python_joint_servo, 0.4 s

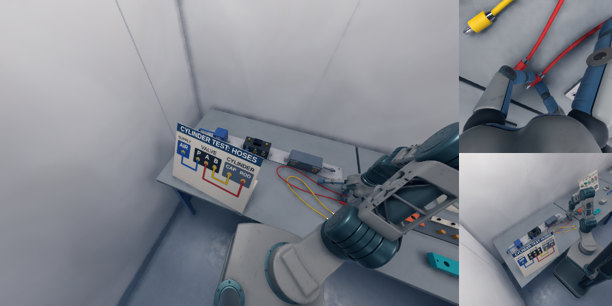R joints 44 -15 26 125 0 29 -14, 450 -274 815, -1 0 -100, 96 -27 -1, 7, tips 0 -14 155, 126 0 136, 0 12 154, -127 0 135. Torso joints 581. Base. Camera 11 185 1544, 57 18 -80, 30 -96 0
arm.servo_j([0.775, -0.254, 0.457, 2.190, 0.004, 0.501, -0.249])
arm.gripper.move(0.007)
arm.move_thumb(0.000, -0.014, 0.155)
arm.move_index(0.126, 0.000, 0.136)
arm.move_middle(0.000, 0.012, 0.154)
arm.move_ring(-0.127, 0.000, 0.135)
torso.move(0.581)
base.move(0.000, 0.000, 0.000)

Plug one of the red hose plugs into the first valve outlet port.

arm.servo_j([0.747, -0.295, 0.269, 2.245, 0.008, 0.622, -0.299])
arm.gripper.move(0.000)
arm.move_thumb(0.000, 0.008, 0.141)
arm.move_middle(0.000, -0.022, 0.126)
